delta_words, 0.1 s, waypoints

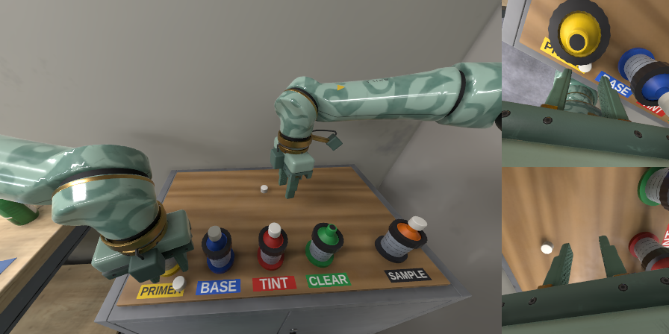R 92 307 308, 1 100 -1, 22 -1 -98, 38. L -147 331 125, 0 100 0, 93 0 37, 38. Base. Camera 419, 0 62 79, 100 0 0

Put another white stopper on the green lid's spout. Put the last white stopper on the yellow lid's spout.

R left 23 down 28 away 40 ccw 8 L right 1 down 30 near 1 tipaway 0 B500500500
